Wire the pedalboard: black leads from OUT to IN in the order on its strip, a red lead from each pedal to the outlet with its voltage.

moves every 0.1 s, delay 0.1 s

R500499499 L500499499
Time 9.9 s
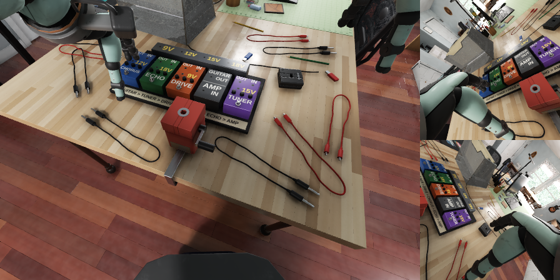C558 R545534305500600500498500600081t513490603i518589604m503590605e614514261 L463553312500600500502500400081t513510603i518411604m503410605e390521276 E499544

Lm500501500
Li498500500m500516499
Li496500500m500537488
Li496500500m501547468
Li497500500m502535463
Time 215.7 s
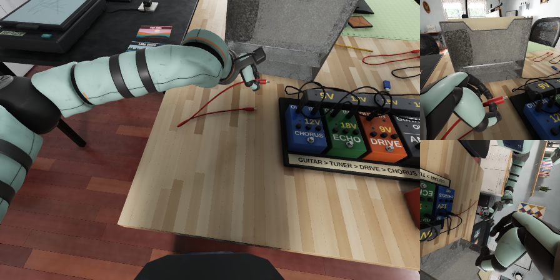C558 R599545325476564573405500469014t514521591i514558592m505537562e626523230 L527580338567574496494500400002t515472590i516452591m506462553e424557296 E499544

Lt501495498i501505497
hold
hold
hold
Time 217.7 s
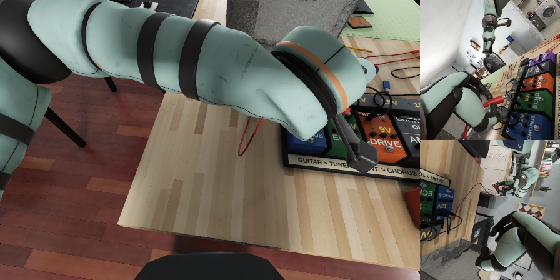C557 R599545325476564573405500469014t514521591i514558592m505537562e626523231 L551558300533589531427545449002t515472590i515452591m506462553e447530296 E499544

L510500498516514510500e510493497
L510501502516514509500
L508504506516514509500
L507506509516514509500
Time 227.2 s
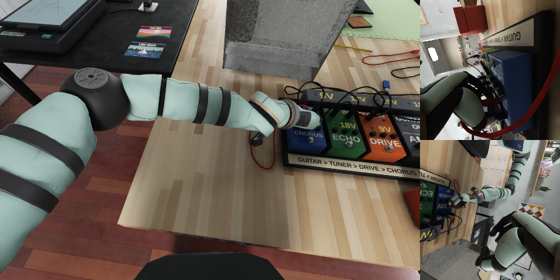C557 R599545325476564573405500469014t514521591i514558592m505537562e626523231 L560601329535560572407509537000t512469590i515451594m506462552e454554297 E499544

Li507527475
hold
hold
hold
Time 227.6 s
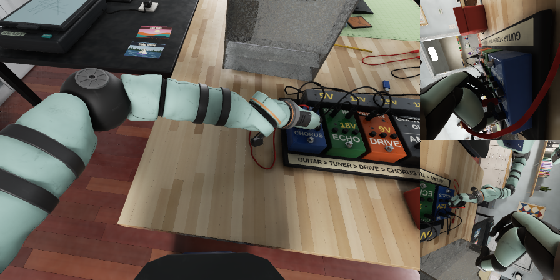C557 R599545325476564573405500469014t514521591i514558592m505537562e626523231 L560601329535560572407509537000t512469590i515451594m506462552e454553297 E499544

hold
hold
hold
hold
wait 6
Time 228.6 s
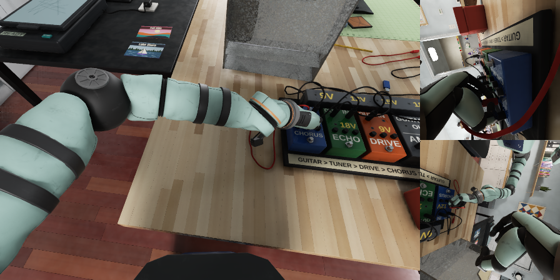C557 R599545325476564573405500469014t514521591i514558592m505537562e626523231 L560601329535560572407509537000t512469590i515451594m506462553e455553297 E499544

hold
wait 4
L500499501t507476483i507526477
L501496502t506479486i506524481
L501492501t505482489i505521484
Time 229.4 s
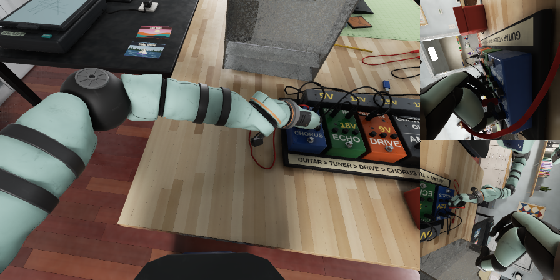C557 R599545325476564573405500469014t514521591i514558592m505537562e626523231 L560601329534560572407509536000t512469590i515451594m506462553e455552296 E499544

L499488499t504484491i504519487
L497484495t503488494i503515491m500500499e500486501
R498498498 L496482493t502492496i502510494e498484501
L495477491t502492496e496482501
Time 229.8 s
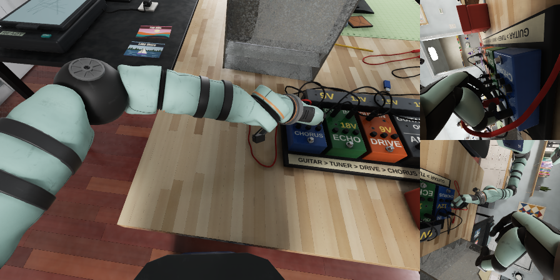C558 R599545325476564573405500469014t514521591i514558592m505537562e626523230 L560597329534560572407509536001t513471591i515452594m506462552e455548296 E499544

L494472490e494479501
L494475491t502492497i502509495m500500501e495480500
L495482492e497486500
L497489495i501508495e500493500
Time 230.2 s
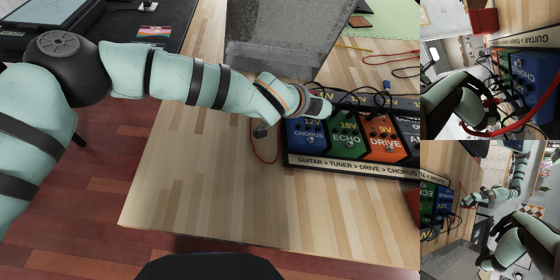C557 R599545325476564573405500469014t514521591i514558592m505537562e626523230 L558586325534560572407509536001t514471591i517452594m506462552e451539297 E499544

Le501498500
hold
hold
hold
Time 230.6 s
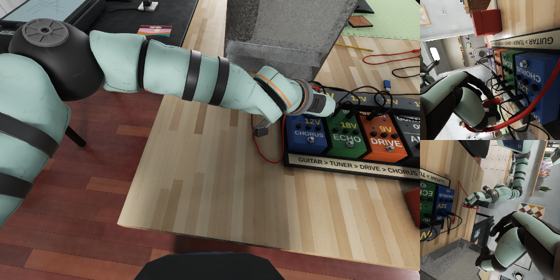C558 R599544325476564573405500469014t514521591i514558592m505537562e626522230 L558584324534560572407509536001t514471591i516452594m506462553e451538297 E499544

Li501509495
hold
hold
Lt502491496
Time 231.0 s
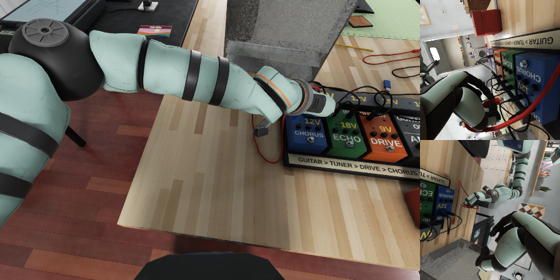C558 R599544325476564573405500469014t514521591i514558592m505537562e626522230 L558584324534560572407509536001t514471591i516452594m506462553e451538297 E499544

Li501509494
hold
hold
Li502510494
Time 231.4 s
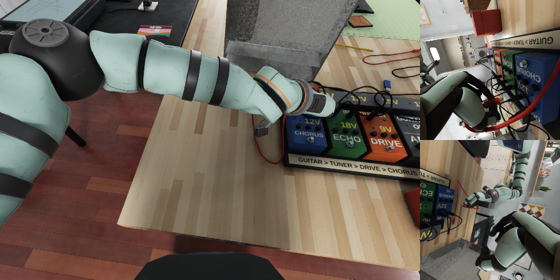C558 R599544325476564573405500469014t514521591i514558592m505537562e626522230 L558584324534560572407509536002t514471591i515452594m506462553e451538297 E499544

hold
L498496499499499499500
L496491499497497498500
L493484499494495496500
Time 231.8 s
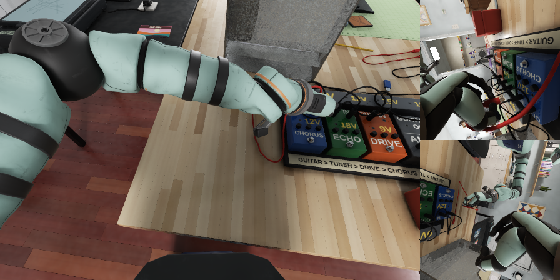C558 R599544325476564573405500469014t514521591i514558592m505537562e626522230 L558584324534561572407510536001t514471591i518453594m506462553e451538297 E499544

L490476499491492494500
L487470500488489492500t502490495
L484467500486486490500
L482467500484485489500e483494500
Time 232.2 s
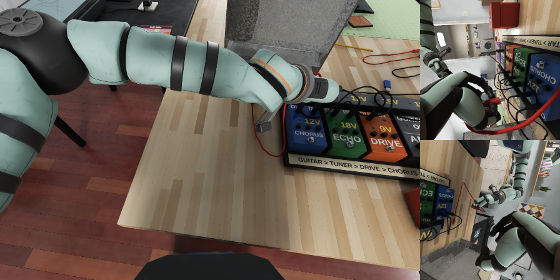C558 R599544325476564573405500469014t514521591i514558592m505537562e626522230 L554575324531567567405522522001t514471592i519453594m506462553e446535297 E499544

L482470501484485488500t502489494i499511493e484495500
L482474501484485489500t502488493i499512492
L482479500483485489500t502487493i500513491
L482483500484485489500
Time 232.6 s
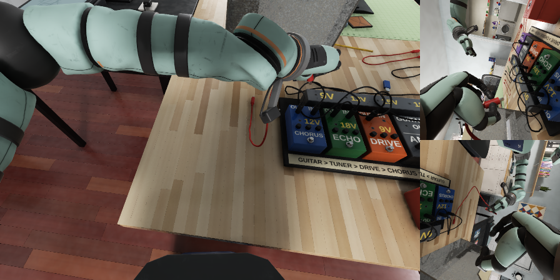C558 R599545325476564573405500469014t514521591i514558592m505537562e626523230 L546562325529578556409540493001t514471591i516452593m506462553e438533298 E499544

L482488501484485489500t502489494i502512492
L482492501484485489500t501492496i500508495
L482496500484486489500t501493496
L482500501484485489500
